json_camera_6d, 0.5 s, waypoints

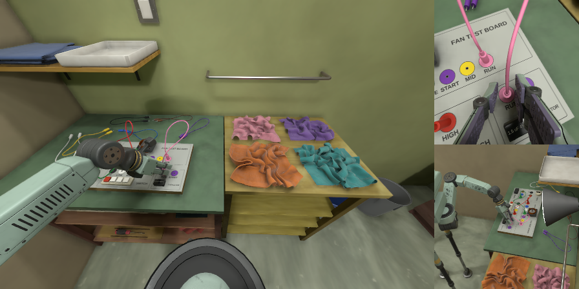R -213 91 571, 25 29 93, 89 32 -33, 26. Base. Camera 518, 0 -73 -69
{"arm": {"position": [-0.213, 0.091, 0.571], "rotation": [0.396, -0.902, 0.175, 0.885, 0.323, -0.335], "gripper": 0.026}, "base": [0.000, 0.000, 0.000]}

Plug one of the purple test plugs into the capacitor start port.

{"arm": {"position": [-0.234, 0.061, 0.497], "rotation": [0.387, -0.910, 0.149, 0.886, 0.322, -0.335], "gripper": 0.026}, "base": [0.000, 0.000, 0.000]}
